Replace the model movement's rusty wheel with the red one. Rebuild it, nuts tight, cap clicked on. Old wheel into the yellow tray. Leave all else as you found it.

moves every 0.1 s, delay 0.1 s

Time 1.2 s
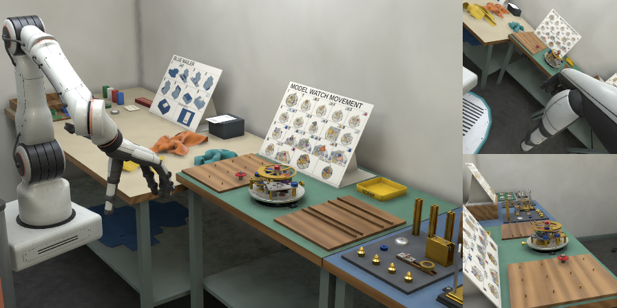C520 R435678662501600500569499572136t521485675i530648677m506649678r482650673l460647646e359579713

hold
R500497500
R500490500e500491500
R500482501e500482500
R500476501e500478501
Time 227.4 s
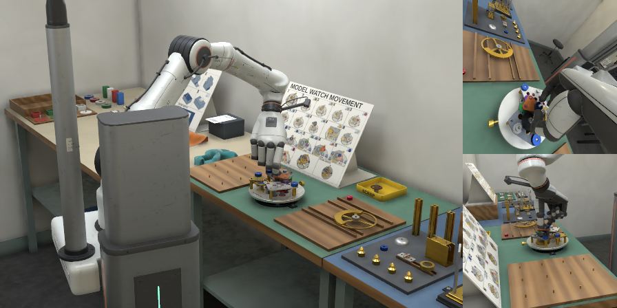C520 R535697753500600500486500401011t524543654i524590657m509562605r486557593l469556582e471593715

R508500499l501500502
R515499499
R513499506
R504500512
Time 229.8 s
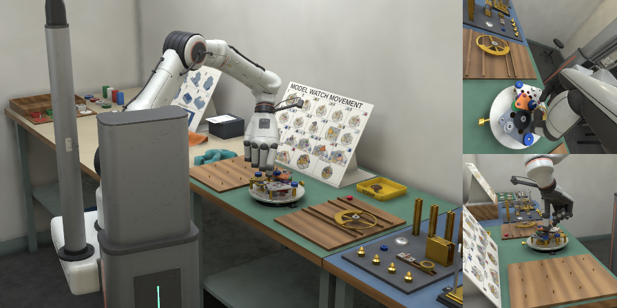C520 R531697750500600501487501401012t522542655i525589656m509562606r486557594l470556584e468589713

R522499495i500501500
R524500497t507503500
R517501510t507507499
R506501525t505507498
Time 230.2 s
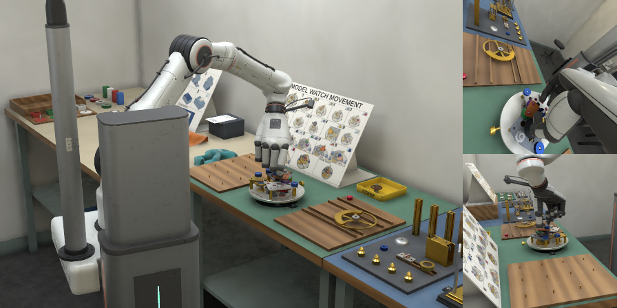C520 R540697751500600500487500401012t525542655i525590656m509562606r486557594l470556584e473595715

R492500522t500501499
R482500509
R474500504
R469500503t499499501
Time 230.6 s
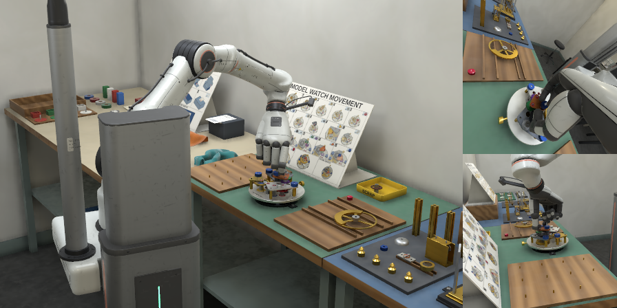C520 R538697756500600500487500401014t525544654i526596658m509562606r486557594l470556584e472595717

R473501491i499493499
R490500476i500492498
R506499477i500498500
R516498489
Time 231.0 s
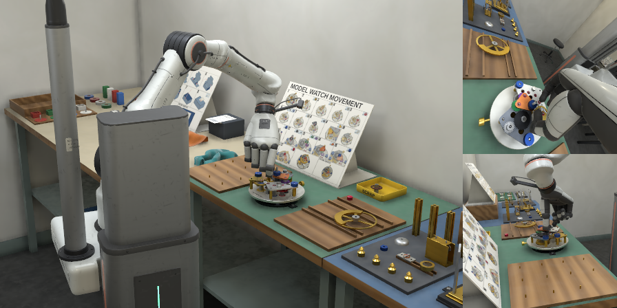C520 R531697750500600501487501401012t522542655i525589656m509562606r486557594l470556584e468590713

R521499495i500501500
R523500497t506505499
R517501510t506507498
R507501525t504507497
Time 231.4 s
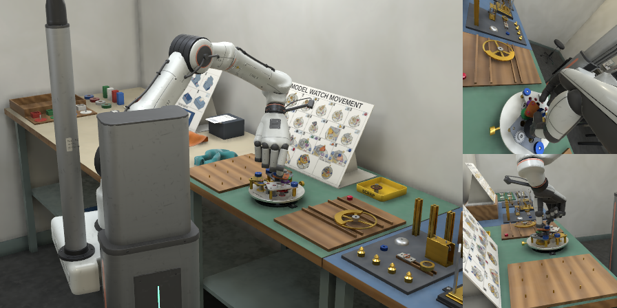C520 R540697751500600500487500401012t525543655i525590656m509562606r486557594l470556584e473595715

R492500522t500501499
R482500509
R474499504t498498501
R468500503
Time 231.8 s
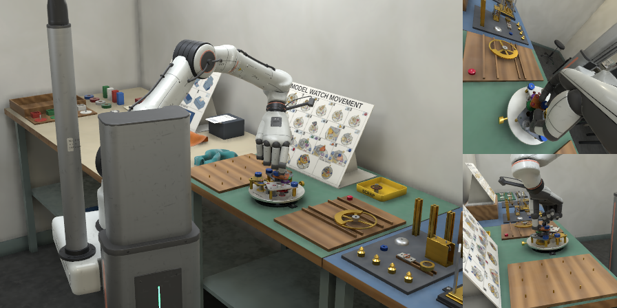C520 R539697756501600500488500401013t525544654i527593657m509562606r486557594l470556584e472596717

R469500491
R488500477i500493498
R506500477i500498500
R516499489
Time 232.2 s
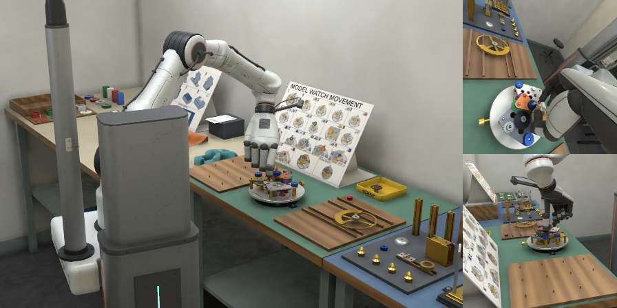C520 R531697750500600501487501401013t522542655i525590656m509562606r486557594l470556584e468590713

R521499495i500501500
R523500497t506504499
R517501510t507507499
R506501525t505507498
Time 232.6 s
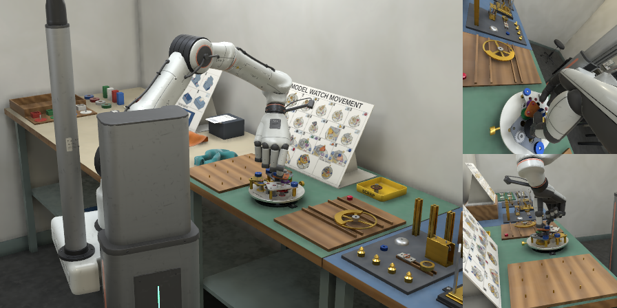C520 R540697751500600500487500401013t525542655i525591656m509562606r486557594l470556584e473595715

R492499522t500502500i500499500
R484500509t498499500
R484500502
R486500503
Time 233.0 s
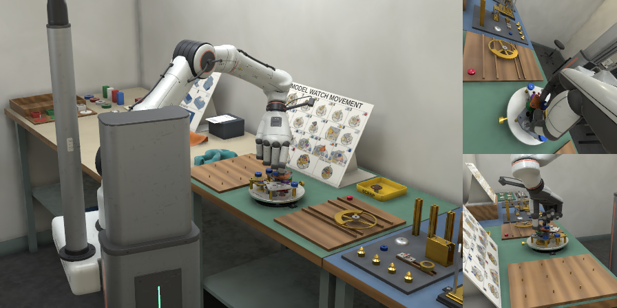C520 R539697756501600500487500401013t525544654i526594657m509562606r486557594l470556584e473596717

Ri499495499
Ri500491498
Ri500489497
Ri501488497
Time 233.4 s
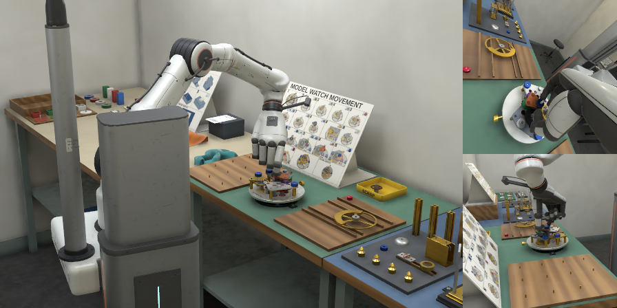C520 R536696756500600500487500401015t524543654i523597658m509562606r486557594l470556584e472596717

R491502505i502486496
R482502506i502485496
R481502495i502484495
R489501478i502485495
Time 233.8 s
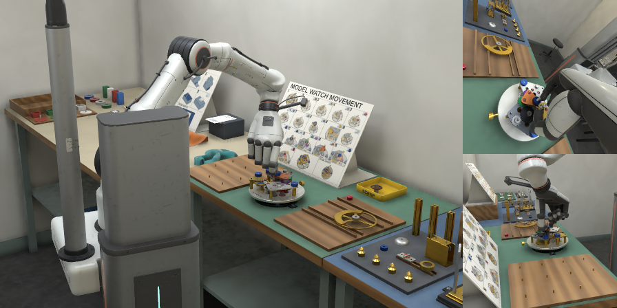C520 R531697756500600500487500401010t524543654i525586655m509562606r486557594l470556584e469593716

R501499475i500495498
R513498486i499505502
R520499494i498508503
R524500495i499508502
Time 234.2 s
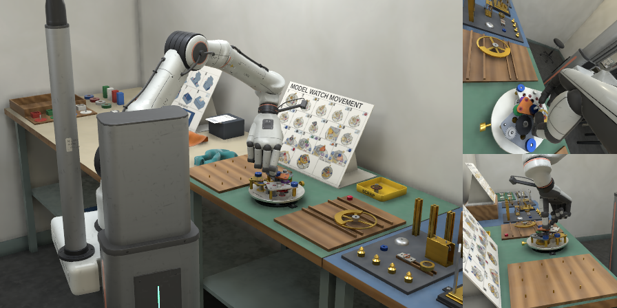C520 R534697750500600501487501401015t520538656i525586655m509562606r486557594l470556584e470591713

R518501506t506507498i499504501
R510501522t506508498
R497499525t502503500
R485500513t499499500
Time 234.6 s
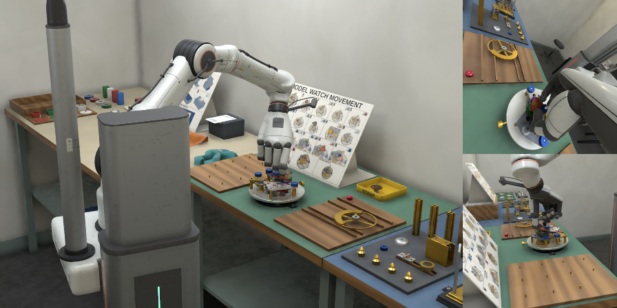C520 R540697756500600500487500401010t526545654i525591656m509562606r486557594l470556584e474598718

R477500504
R469500505
R467500495
R474501480
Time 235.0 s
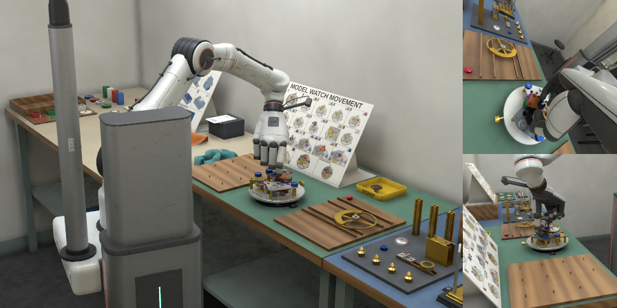C520 R532697756500600501487500401013t524543654i524592657m509562606r486557594l470556584e469593716

R500500476t500500501i500497500
R515499486i500499500
R520499494
R523501495
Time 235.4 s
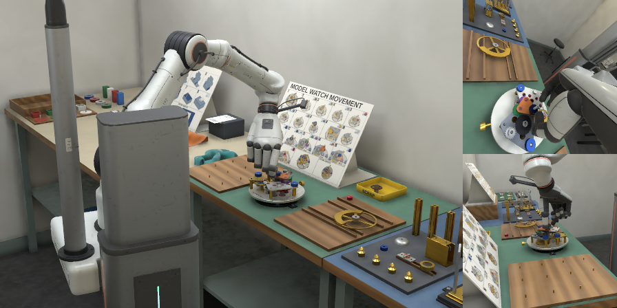C520 R534696750500600501487501401016t520538656i525590657m509562606r486557594l470556584e470591713

R519502506t506506499
R510501522t505508498
R497499524t501503499
R484500512t499500500
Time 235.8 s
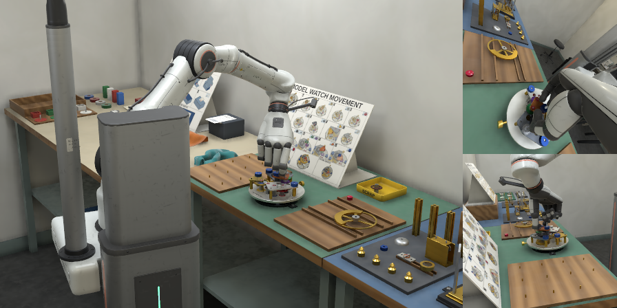C520 R540697756500600500487500401011t526545655i525591657m509562606r486557594l470556584e474598718

R477500504
R470500505t499499500
R467500495
R477500480i499493498
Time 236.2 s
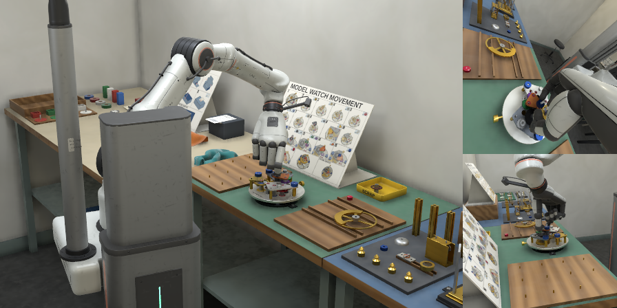C520 R531697756500600500487500401012t524544655i524592657m509562606r486557594l470556584e469593716

R500500476i500497499
R515499485i500499500
R520499494
R523500495t505502500
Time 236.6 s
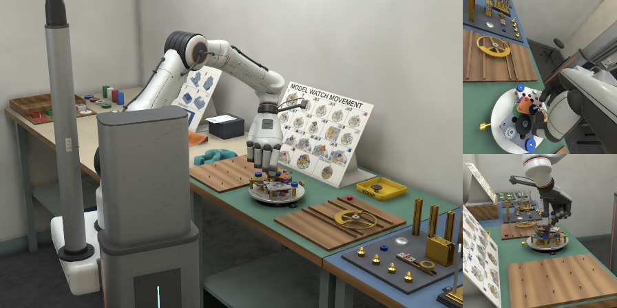C520 R534697750500600501487501401016t519539656i525590657m509562606r486557594l470556584e470591713

R515501503t506505499
R501501515t506507498
R490499519t502503499
R486499513t499500500
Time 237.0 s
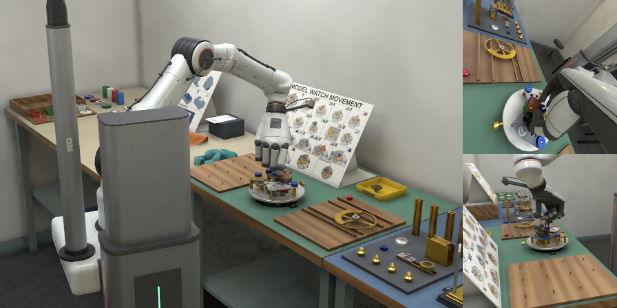C520 R537697755500600500487500401012t526544654i524592658m509562606r486557594l470556584e472595716

R484500508i500498499
R483500508i501496498
R489502499i501494499
R500501484i501494498
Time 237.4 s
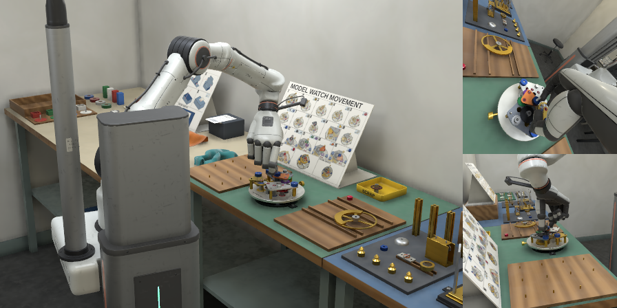C520 R532697757500600500487500401012t524543655i525591656m509562606r486557594l470556584e469593717

R508499479i500496499
R512498486i499500500
R513498491
R513500492i500502501
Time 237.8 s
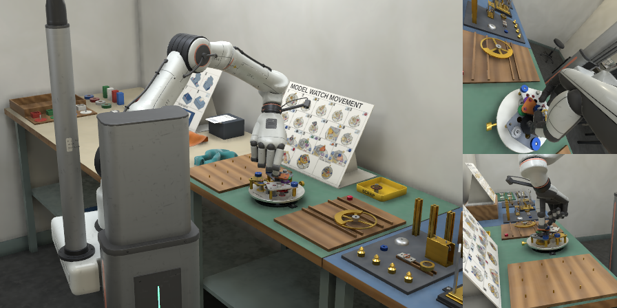C520 R536697751500600501487501401014t523540656i525589656m509562606r486557594l470556584e471592714

R512500502t502504499
R509500518t502506498i500501500
R499500521t501502499
R490500511
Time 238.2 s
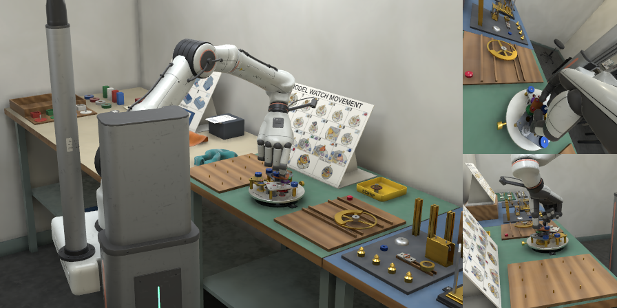C520 R540697756499600500487500401010t525544654i525590656m509562606r486557594l470556584e474597717

R490499502t500499500
hold
R491499501
hold
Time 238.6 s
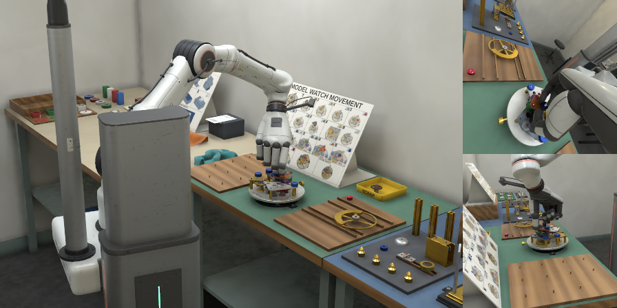C520 R539697756501600500487500401011t525543654i526590656m509562606r486557594l470556584e473596717

Ri498501500
R483499504
R472499506
R470499499i497500500
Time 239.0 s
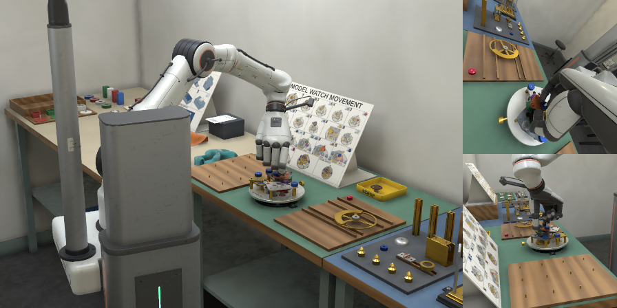C520 R539697756502600500489501401012t525543654i527591657m509562606r486557594l470556584e472595717

R475500486i496499500
R484500484
R499497489
R514499492i499500500
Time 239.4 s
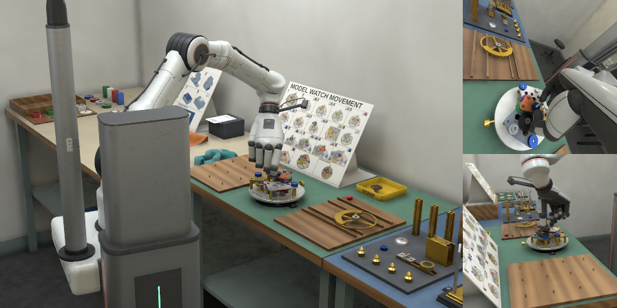C520 R534696751500600501488501401013t524542655i524590657m509562606r486557594l470556584e469591714

R516501492i500500499
R512500502
R509500518t502505499
R500500521
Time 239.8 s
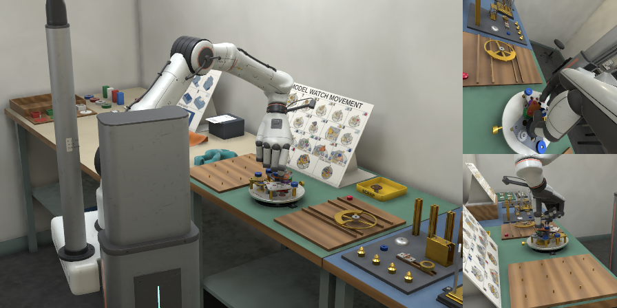C520 R540697753500600500487500401012t524543654i525590656m509562606r486557594l470556584e473596716

R490500511
R489499502
Rt499499500
Ri499500501
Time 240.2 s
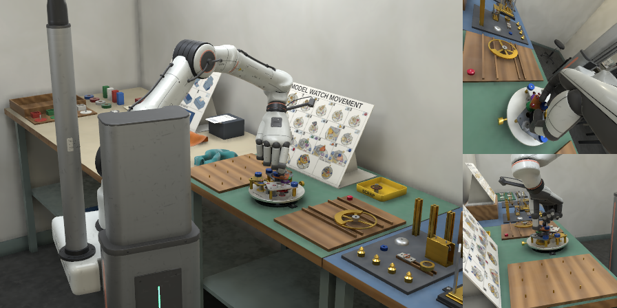C520 R539697756501600500487500401011t525544655i525590656m509562606r486557594l470556584e473596717

hold
hold
R489500498500499501500i498500500
R486500493500496501500
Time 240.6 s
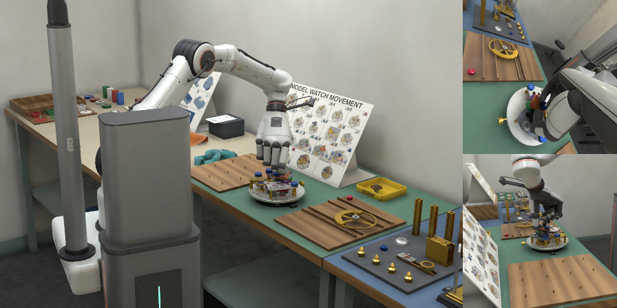C520 R539697755500600500489500401011t524543655i526588656m509562606r486557594l470556584e472595717

R484500493500492500500
R484500495500488500500i497504502
R493499498500485499500i499502501
R499500498499485500500i499501500
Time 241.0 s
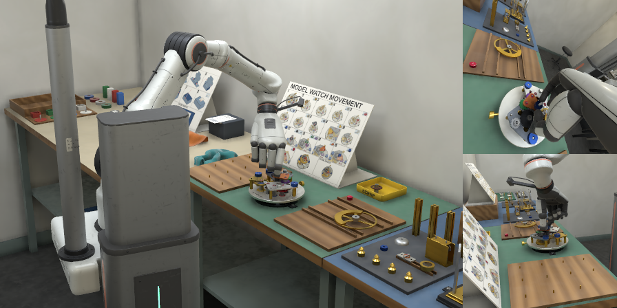C520 R534697754500600501507501400012t524543655i524591657m509562606r486557594l470556584e467589714

R499500499499488500500i500499499
R498500499500491500500
R499499499500495500500
hold
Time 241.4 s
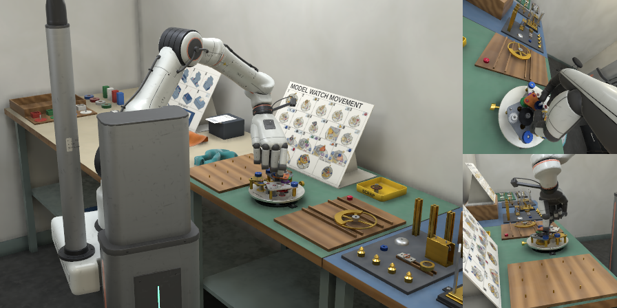C520 R534697753500600500521500402012t524543655i525590657m509562606r486557594l470556584e464587712

hold
R499499499
Rt500501500i500499500
Rt501505500i501495500
hold
Rt500504500i500495500
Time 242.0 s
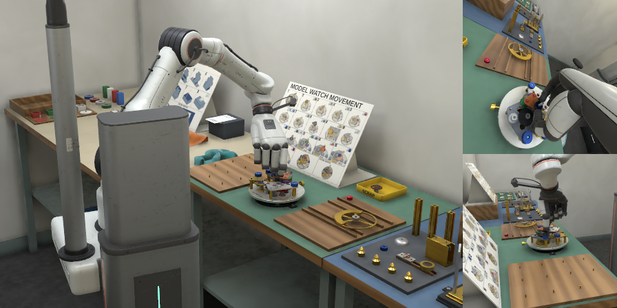C520 R535697753500600500521500402008t524545655i525588657m509562606r486557594l470556584e465587712

Rt500502500i500500499
Rt500502500
Rt500499500i501497499
Rt500501498i501494498m500500498r500500498l500500499
Rm500500497r500501497l500500498
R499499500500503500500t500502499m500500497
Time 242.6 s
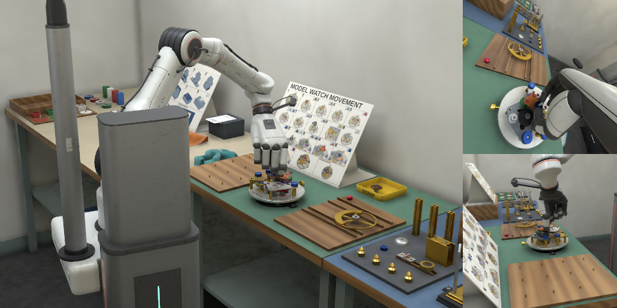C520 R535697753500600500521500402005t525548654i525586656m509562605r486557593l470556584e465587712

R499499500500507500500m500500498
R499500501500513500500r500500499l501500499
R499500501500517500500i500496499m500500499
R499500501500518500500
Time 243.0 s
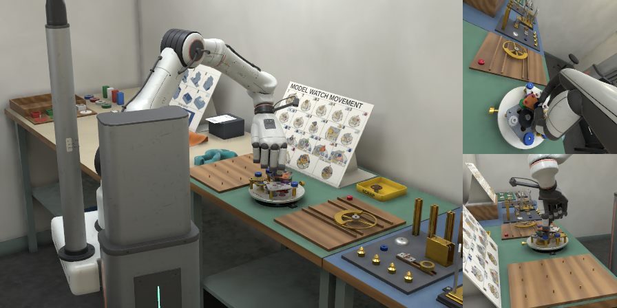C520 R535697753500600500507500400004t524548654i526585656m509562602r486558591l470556582e468590714

R499500501501519500500
R499501501501519500500t501502499m500500499r500500499l500500499
R498501502500519500500t501503499i501495498
R498501502500519500500m500500498r499501498
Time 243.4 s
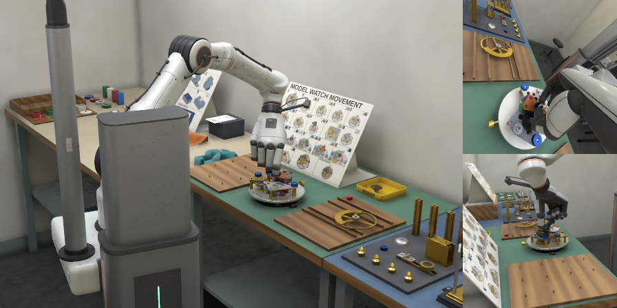C520 R535697753501600500479500402004t524548654i525585656m509562601r486557590l470556581e473595716

R498501502500519501500t501502499l500500499
R499501502500516501500i500497499
R499501502501513500500m499500501r500500501l501500500
R498501501501508500500i500496499r500500501
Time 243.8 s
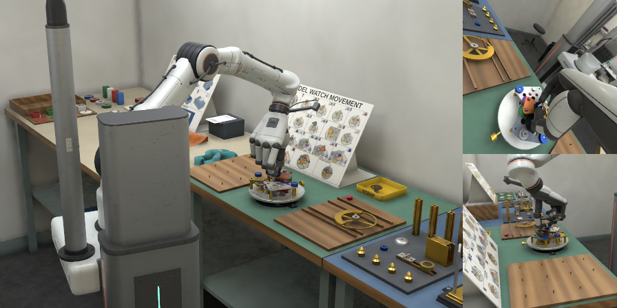C520 R535697754500600499455500411004t524548654i525585656m509562600r486558589l469556580e477599716

Rt501502499i501495499
Rt501503499m500500499r500500499
Rt501504499i501494499l500500499
R499501501
Rt500502499i500498499
Rt500499500i500500499m500500501r500500501l500500501
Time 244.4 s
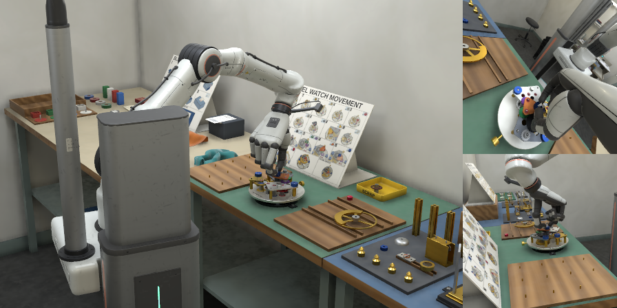C520 R535697754500600500450500413004t524548654i526585656m509562599r486558588l469556580e477599716

Ri500501500
Rt500497500i500502500
Rt500497500i500503501l501500500
Rt500497500
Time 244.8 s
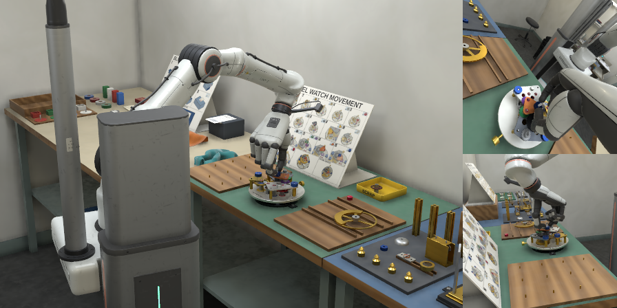C520 R535697754500600500450500413007t524546654i526587656m509562600r486558589l469556581e478599716

hold
hold
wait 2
R499499499500497500500t500499500i499500500m500500502r500500502l500500501
R499499499500492500500i499501500m500500503r500500503l500500502
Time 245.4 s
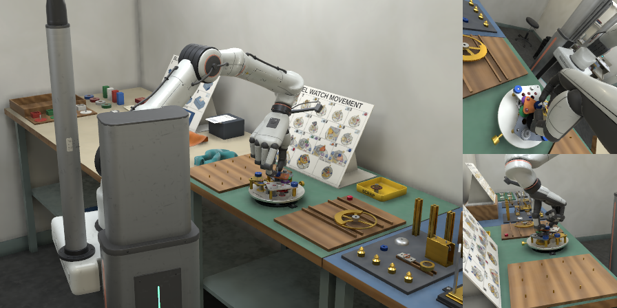C520 R535698754500600500452500412010t524544654i526589656m509562601r486558590l470556581e477599716

R499499499500485500500t500499501m500500503r500500503l500500503
R499499498500480500500m500500503r500500502
R499499498500476500500r500499502
R499499498500474499500m500500502
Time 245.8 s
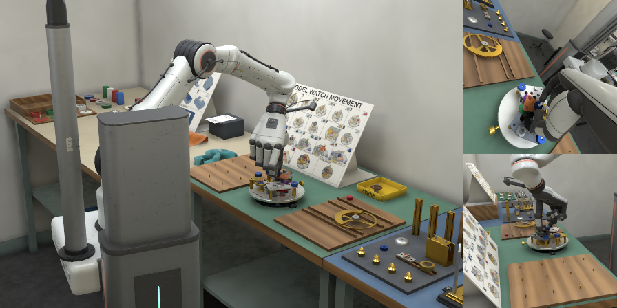C520 R535698754499600500479500402011t524543655i525590656m509561604r486557593l469556584e472595716

R499498499500474499500
R498498499500475500500l501499501
R499498498500481500500
R499499499500487499500
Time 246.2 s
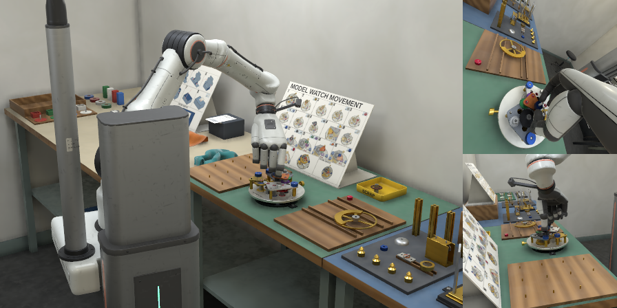C520 R534698753499600501515501401011t524543655i525590656m509561605r486557594l470555585e466588713

R499499499499493499500
hold
hold
Rt500501500i500499500
Rt500505500i500495500
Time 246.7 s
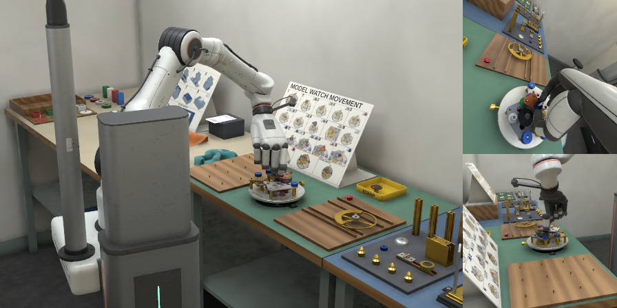C520 R534698753500600500521500402011t524544655i525590656m509561605r486557594l470555585e464587712

hold
Ri500495500
Rt500502500i500501500
Rt500499499i500498499
Rt502511494i503487493m500500497r500501497l500501497
Ri503486493m500499495r500500496l501500496
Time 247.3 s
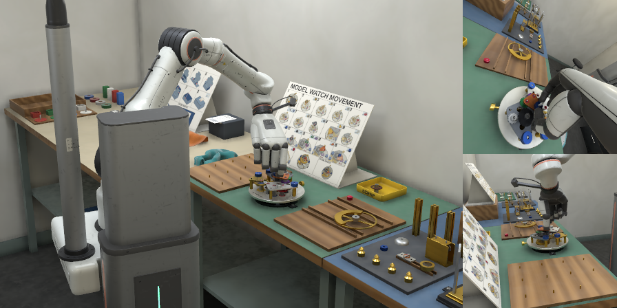C520 R534697753500600500521500402005t524548654i525587657m509561605r486557594l470555585e465587712

Rt501510496i502488495r500500496l501500496
R500499500501503500500t501509496m500500496r500500496l501501497
R500499500501507500500t501510496m500501497l500501497
R499500501500512500500m500501497r500501497
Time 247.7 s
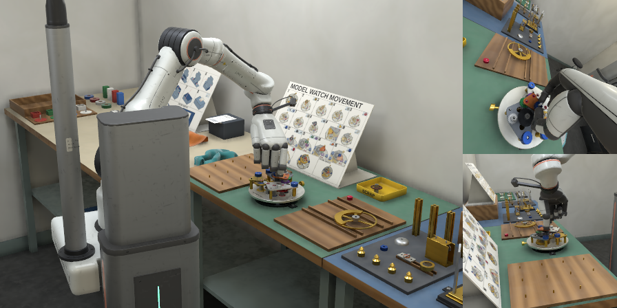C520 R535697753500600501518501402003t524549654i525585656m509561599r486557589l470556580e465588712

R499500501500517500500m500501498r499502498l500501498
R499500501500519500500
R499500501500519500500t504511495i502487494r500501499
R499500501500519500500
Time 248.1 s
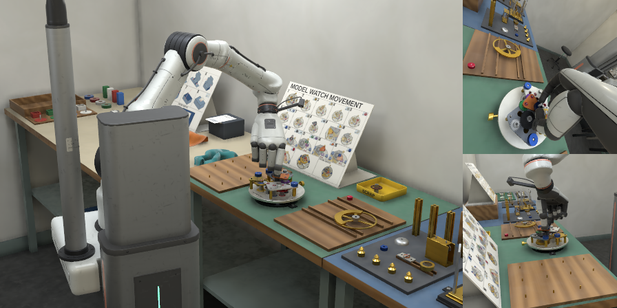C520 R535697753500600500493500400003t521549654i525585656m509562597r486558586l470557578e470592715

R499501501500519501500t505512495m500500499r500501499
R499501502500519501500t506513494i503486494
R500501502501519500500
R500501501501517500500t507514493i503486493m500500499r500500499l500500499
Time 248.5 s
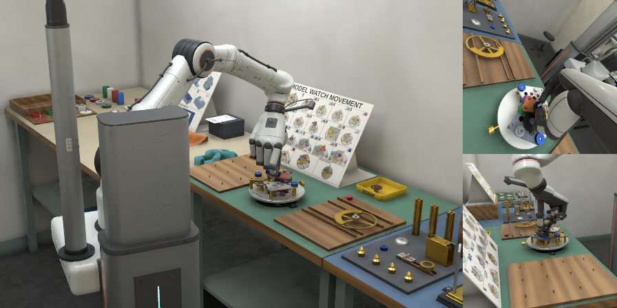C520 R534697754500600500465500406003t521549654i526585656m509562596r486559586l470557577e475597716

R500501501500513500500
R500501501500508500500t507515492i502485492m500500499r500500499
hold
Rt508516491i502483492m500500499r500501499l501500499
